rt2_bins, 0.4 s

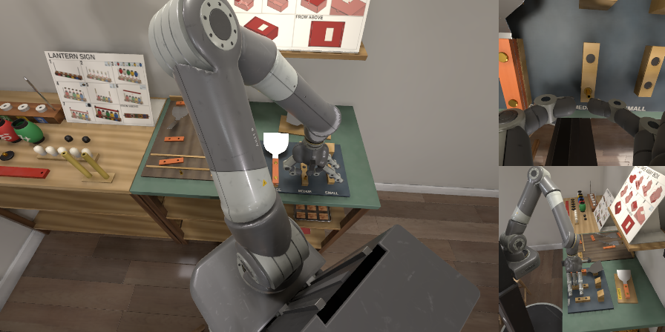R 210 -328 66, -2 -3 -100, -69 -72 4, 14, tips 0 -20 158, 30 123 159, 0 17 160, -30 124 157. Base. Head -40 56. Camera -6 110 770, 43 -36 -83, -64 -77 0

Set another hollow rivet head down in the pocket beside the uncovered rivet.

0 175 177 132 129 127 128 233 128 128 128 128 129 127 128 128 128 128 128 128 128 128 128 128 128
